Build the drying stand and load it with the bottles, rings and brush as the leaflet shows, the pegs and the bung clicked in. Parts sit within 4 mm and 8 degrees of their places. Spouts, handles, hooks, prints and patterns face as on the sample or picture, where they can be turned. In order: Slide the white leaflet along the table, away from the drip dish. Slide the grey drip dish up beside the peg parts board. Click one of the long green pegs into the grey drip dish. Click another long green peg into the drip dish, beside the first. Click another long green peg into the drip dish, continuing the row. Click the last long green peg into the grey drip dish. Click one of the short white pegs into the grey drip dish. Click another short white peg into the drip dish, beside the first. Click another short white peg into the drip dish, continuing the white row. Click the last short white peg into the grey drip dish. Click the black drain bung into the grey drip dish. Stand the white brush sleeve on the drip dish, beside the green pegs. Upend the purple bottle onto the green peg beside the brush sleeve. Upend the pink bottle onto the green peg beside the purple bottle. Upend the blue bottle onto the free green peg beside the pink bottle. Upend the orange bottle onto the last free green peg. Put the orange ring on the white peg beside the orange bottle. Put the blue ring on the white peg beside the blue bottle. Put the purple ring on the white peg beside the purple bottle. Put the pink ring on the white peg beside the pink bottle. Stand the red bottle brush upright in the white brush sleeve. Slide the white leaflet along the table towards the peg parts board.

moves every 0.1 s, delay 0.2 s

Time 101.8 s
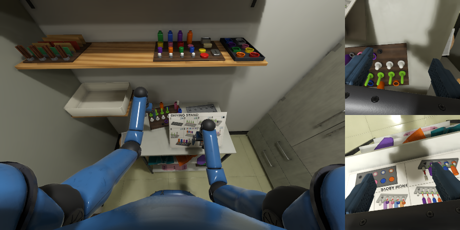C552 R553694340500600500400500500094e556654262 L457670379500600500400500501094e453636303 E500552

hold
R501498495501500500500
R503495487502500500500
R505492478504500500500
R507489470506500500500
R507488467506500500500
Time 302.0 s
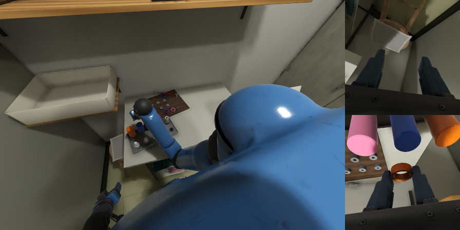C552 R450640356463583542420495440034e514650296 L424682268475582551422514439058e475641166 E462552

R493525456499496496500
R492530465499497496500
R493531475498498496500
R495526485
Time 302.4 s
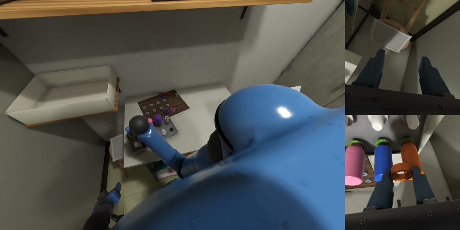C552 R448646334464584539424498435034e520653286 L424682268475582551422514439058e475641166 E462552

R497519492499499499500
R499510497
hold
hold
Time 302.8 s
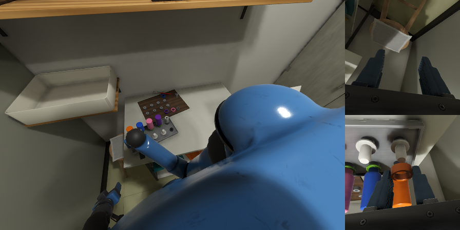C552 R446658327467587537425500434034e526654281 L424682268475582551422514439058e475641166 E462552

hold
R500506500
R499513499499500499500
R500518499
R500519500
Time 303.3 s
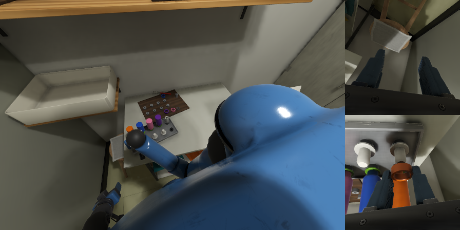C552 R446660326467587537425500433034e527654281 L424682268475582551422514439058e475641166 E462552

R500516500
R501512500500500500512
R500506500
hold
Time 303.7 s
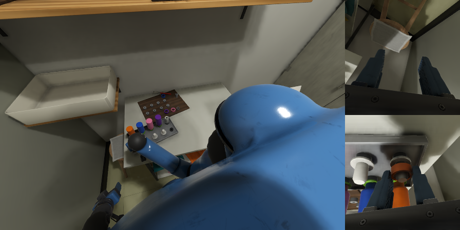C552 R446668326468587536425500434034e530655280 L424682268475582551422514439058e475641166 E462552

hold
hold
hold
R500490500
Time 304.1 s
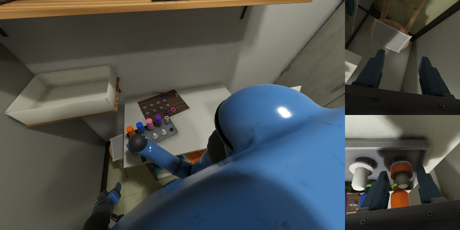C552 R446669326467587536425500434046e531655279 L424682268475582551422514439058e475641166 E462552

R501478500
R503469503501501501500
R507464508502502501500
R512461517502505502500
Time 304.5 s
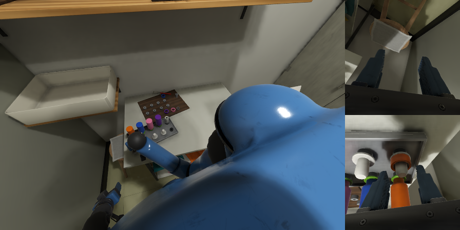C552 R446663326467587536425500434046e529655280 L424682268475582551422514439058e475641166 E462552

R517462525503507503503
R519469534503508503500
R518478541503510502500
R517489547503511501500
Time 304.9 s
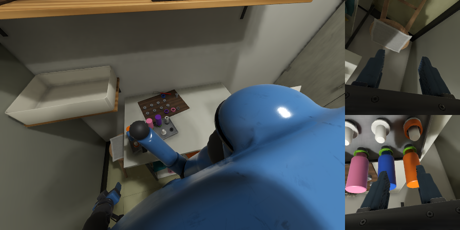C552 R452646335467584542420499440046e522654284 L424682268475582551422514439058e475641166 E462552

R516497549502510501500
R514502550501510501500
R513506550500511500500
R512509550499511500500
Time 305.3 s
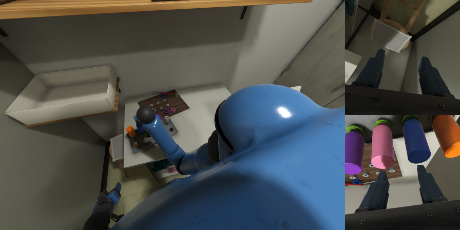C552 R460642356472582549412498453049e519652291 L424682268475582551422514439058e475641166 E462552

R512510550499511500500
R512511549498512499500
R512511548497512499500
R512511549497512499500
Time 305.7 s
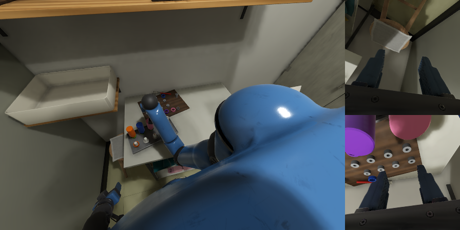C552 R465646378481583552405498469049e516649301 L424682268475582551422514439058e475641166 E462552

R513511549497512499500
R513511548497512499500
R512510548497512499500
R512510548498512499500
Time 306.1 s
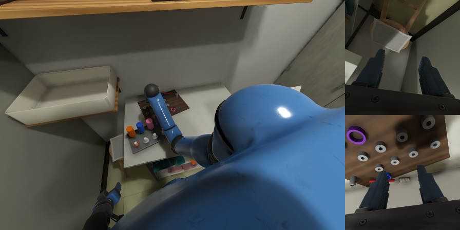C552 R471651400492586550401498487049e513644313 L424682268475582551422514439058e475641166 E462552

R513510548499512499500
R514511548500511499500
R514512547501510499500
R512514542502509500500
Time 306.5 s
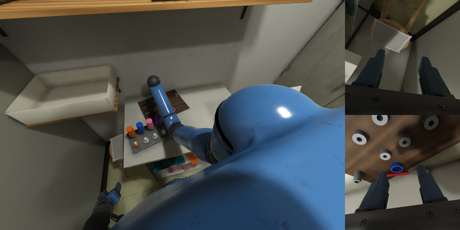C552 R477655422502588547400500505049e510635327 L424682268475582551422514439058e475641166 E462552

R510515535503507500500
R506516522502504500500
R502514511501502500500
R500509504501501500500
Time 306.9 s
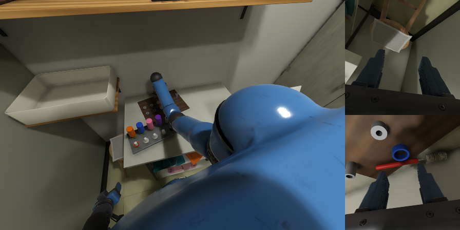C552 R482661439509587548402500517049e510625338 L424682268475582551422514439058e475641166 E462552

hold
hold
hold
R499511499
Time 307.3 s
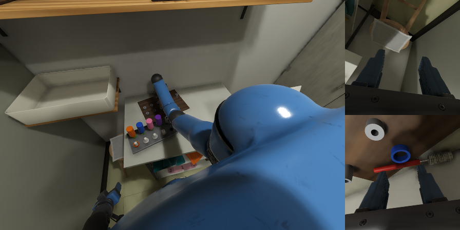C552 R483664441509587549402500519049e510624340 L424682268475582551422514439058e475641166 E462552

R498521500
R499522500
R500517500
R500510499
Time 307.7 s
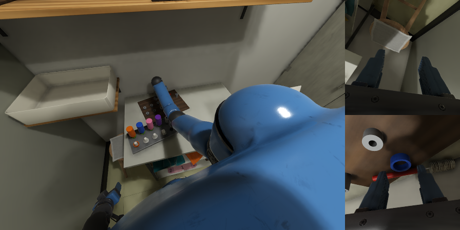C552 R482670441509587549402500519049e509624339 L424682268475582551422514439058e475641166 E462552

hold
R500500500
R500500500500500500480
hold
hold
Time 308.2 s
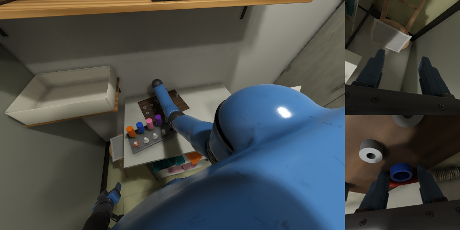C552 R482674441509587549402500519049e510624339 L424682268475582551422514439058e475641166 E462552

hold
hold
hold
hold
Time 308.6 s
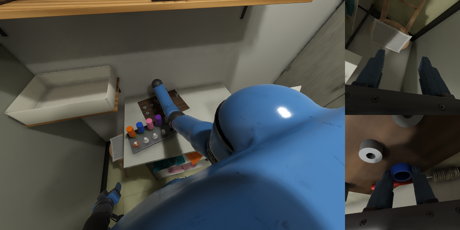C552 R482674441509587549402500519034e510624339 L424682268475582551422514439058e475641166 E462552

R500499500500500500493
R500499500500500500504
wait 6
R500491499
R498481497500499500500
R493474489501497500500
R488472479502495500500
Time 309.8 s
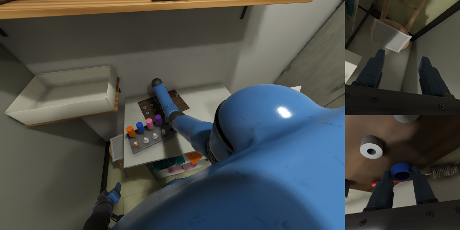C552 R482671441509587549402500518034e510624339 L424682268475582551422514439058e475641166 E462552

R484473469503492499500
R483476461503489499500
R485480456502488499500
R488482453502488499500
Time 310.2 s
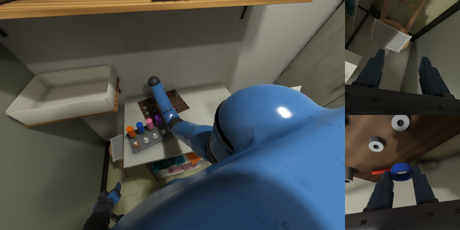C552 R476659430504585553400500508034e509631332 L424682268475582551422514439058e475641166 E462552

R491484452502488499500
R493486451501488499500
R493487450500489500500
R494488450500489500500
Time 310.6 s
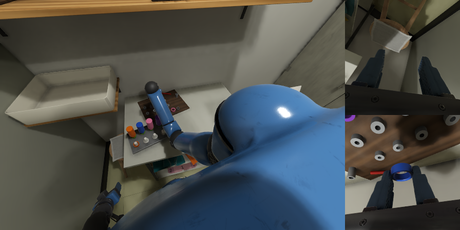C552 R472651409495583556401501490034e511641319 L424682268475582551422514439058e475641166 E462552

R494488451501488499500
R494488450501489499500
R494489449501489500500
R493490450500489500500
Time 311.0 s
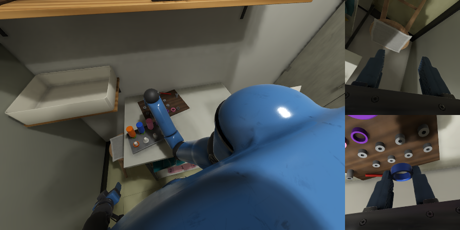C552 R469646387486582556404502473034e515647306 L424682268475582551422514439058e475641166 E462552

R492492450500490500500
R491494449500490500500
R491498448499489500500
R490503449498489499500
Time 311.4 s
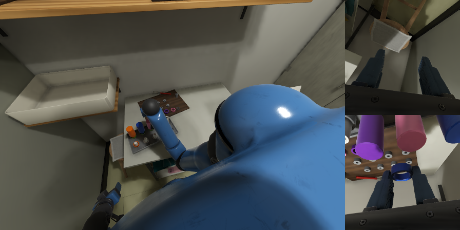C552 R466642364477581554409503458034e519651296 L424682268475582551422514439058e475641166 E462552

R490512453497488499500
R490521458495488498500
R491529467495490498500
R493532476495492498500
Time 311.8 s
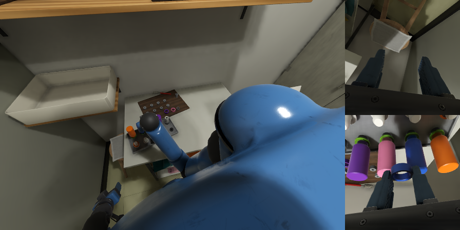C552 R462645343470583547418502443034e524654286 L424682268475582551422514439058e475641166 E462552

R496528486496494499500
R498519494498497500500
R499510498
hold
